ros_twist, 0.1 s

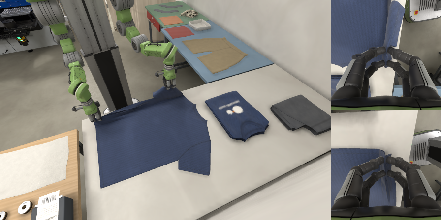R 436 -233 60, 0 0 -100, -98 20 0, 2, tips 18 -10 145, 18 8 144, -18 9 144, -18 -8 144. L 514 253 144, 1 0 -100, -98 19 -1, 0, tips 19 9 144, 18 -7 144, -18 -8 144, -18 8 144. Base. Camera 1130 -160 817, -53 33 -78, 54 84 -1

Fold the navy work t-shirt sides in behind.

right_twist: {linear: {x: 0.022, y: -0.003, z: -0.012}, angular: {x: 0.00, y: 0.00, z: 0.00}}
right_gripper: {position: 0.000}
right_thumb: {thumb_x: 0.000, thumb_y: 0.000, thumb_z: 0.000}
right_index: {index_x: 0.000, index_y: 0.000, index_z: 0.000}
right_middle: {middle_x: 0.000, middle_y: 0.000, middle_z: 0.000}
right_ring: {ring_x: 0.000, ring_y: 0.000, ring_z: 0.000}
left_twist: {linear: {x: 0.025, y: -0.003, z: -0.013}, angular: {x: 0.00, y: 0.00, z: 0.00}}
left_gripper: {position: 0.000}
left_thumb: {thumb_x: 0.000, thumb_y: 0.000, thumb_z: 0.000}
left_index: {index_x: 0.000, index_y: 0.000, index_z: 0.000}
left_middle: {middle_x: 0.000, middle_y: 0.000, middle_z: 0.000}
left_ring: {ring_x: 0.000, ring_y: 0.000, ring_z: 0.000}
cmd_vel: {linear: {x: 0.164, y: -0.031}, angular: {z: 0.01}}
